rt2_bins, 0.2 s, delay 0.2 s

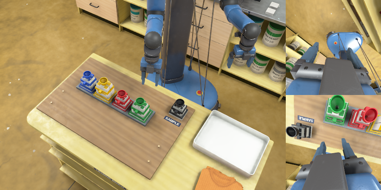R 346 -317 141, 24 -11 -96, -42 -91 0, 54. L 330 172 107, 0 0 -100, -19 -98 0, 94. Base. Camera 1173 -580 1188, -58 16 -80, 27 96 0

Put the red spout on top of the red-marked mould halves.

1 128 128 128 128 128 128 109 128 128 128 128 128 128 0 128 128 128
